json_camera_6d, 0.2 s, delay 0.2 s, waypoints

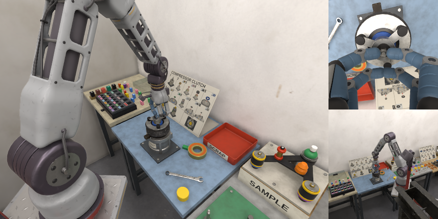R -20 29 850, 5 82 57, -47 -48 74, 9, tips 19 -11 131, 18 13 131, -18 5 129, -18 -5 129. Base. Camera 709, -6 -82 -56
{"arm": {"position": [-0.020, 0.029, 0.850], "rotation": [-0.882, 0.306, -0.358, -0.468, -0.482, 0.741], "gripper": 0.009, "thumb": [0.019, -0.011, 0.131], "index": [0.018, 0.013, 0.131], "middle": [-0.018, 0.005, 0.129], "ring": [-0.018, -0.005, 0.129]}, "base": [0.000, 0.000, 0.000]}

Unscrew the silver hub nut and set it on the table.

{"arm": {"position": [-0.033, 0.025, 0.859], "rotation": [-0.111, 0.571, -0.814, -0.992, -0.018, 0.122], "gripper": 0.000, "thumb": [0.019, 0.009, 0.115], "index": [0.018, -0.017, 0.107], "middle": [-0.018, -0.021, 0.106], "ring": [-0.018, 0.021, 0.107]}, "base": [0.000, 0.000, 0.000]}
